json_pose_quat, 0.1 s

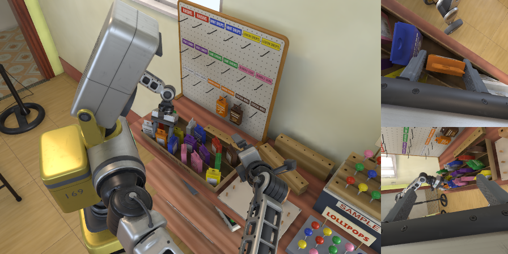R 405 -126 355, 23 85 -47, 26 -52 -81, 110. L 268 308 64, -31 -29 -90, -68 73 0, 65. Base. Camera 62 -569 1002, 26 66 -70, 92 -38 -1
{"right": {"position": [0.405, -0.126, 0.355], "rotation": [0.487, -0.855, -0.057, -0.167], "gripper": 0.110}, "left": {"position": [0.268, 0.308, 0.064], "rotation": [0.204, 0.358, -0.908, 0.079], "gripper": 0.065}, "base": [0.000, 0.000, 0.000]}

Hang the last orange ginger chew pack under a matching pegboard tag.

{"right": {"rotation": [0.487, -0.855, -0.057, -0.166]}, "left": {"position": [0.268, 0.309, 0.064], "gripper": 0.051}}
